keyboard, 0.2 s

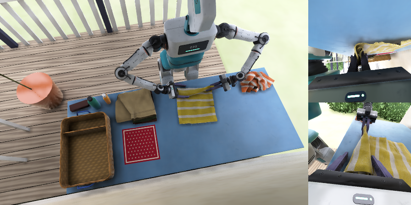R 225 1272 606, 86 48 15, 17 -1 -98, 92. L 398 1263 620, -86 48 -15, 17 0 -99, 11. Base. Camera 1296, -3 93 37, 100 3 0

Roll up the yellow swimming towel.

R> d1 s2 x40 L> x5
